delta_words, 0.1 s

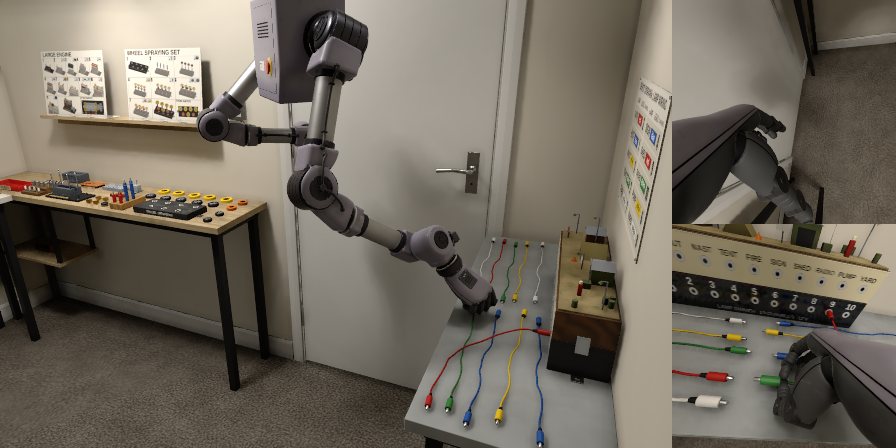R 341 632 1057, 20 91 36, 75 9 -66, 0, tips 16 35 108, 21 53 109, 5 43 70, -11 41 62, -27 37 56. L -120 509 1643, -47 87 -14, -82 -49 -29, 96, tips 15 12 123, 26 -105 124, 5 -106 125, -16 -106 122, -40 -102 103. Base. Camera 646, -1 35 94, 100 3 0

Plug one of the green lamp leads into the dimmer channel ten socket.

R left 1 up 41 near 18 tipaway 1 cw 9 tipleft 2 open 1t501507498i500495497m500500498r500499497l500500498 L right 1t500500500 B500500500
